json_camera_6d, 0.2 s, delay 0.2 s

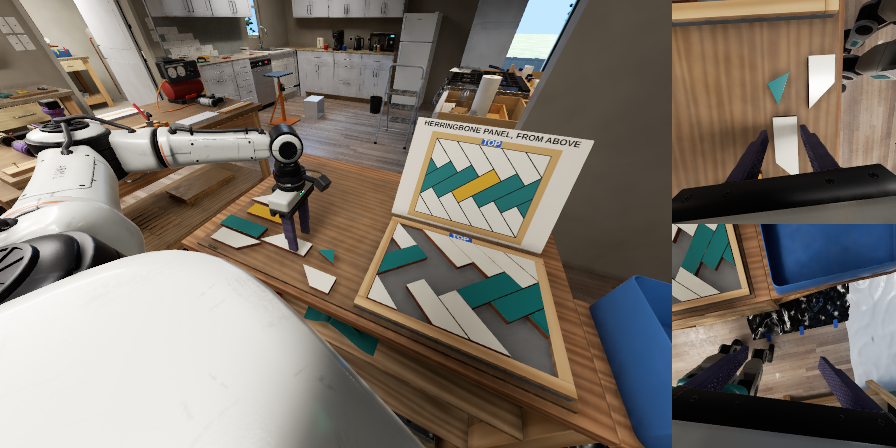R 402 248 86, 0 74 67, 70 48 -53, 128. L -99 37 616, 0 75 66, -35 62 -70, 58. Base. Head 46 42. Camera 494, 0 -74 -67
{"right": {"position": [0.402, 0.248, 0.086], "rotation": [0.717, -0.466, 0.518, 0.697, 0.481, -0.532], "gripper": 0.128}, "left": {"position": [-0.099, 0.037, 0.616], "rotation": [0.938, 0.227, -0.261, -0.346, 0.623, -0.702], "gripper": 0.058}, "base": [0.000, 0.000, 0.000], "head": [0.800, 0.733]}

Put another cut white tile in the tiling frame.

{"right": {"position": [0.402, 0.248, 0.086], "rotation": [0.717, -0.466, 0.518, 0.697, 0.481, -0.533], "gripper": 0.128}, "left": {"position": [-0.119, 0.043, 0.629], "rotation": [0.904, 0.284, -0.319, -0.427, 0.606, -0.671], "gripper": 0.058}, "base": [0.000, 0.000, 0.000], "head": [0.799, 0.733]}
